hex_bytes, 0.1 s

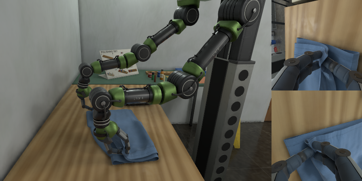R -229 471 986, 45 89 5, 88 -45 15, 0, tips 0 -14 143, 12 -1 145, -12 -1 145. L -19 460 599, 66 75 7, -74 67 -13, 0, tips 0 18 143, 12 3 145, -12 2 145. Base. Camera 1312, 1 33 94, 100 -4 0

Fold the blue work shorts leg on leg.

8027E67FA8227FE7FBFFF8007E181580083581B80083181C80580F7F77ED7EE80FFFF80081F8188007CF8218007CF823800800800
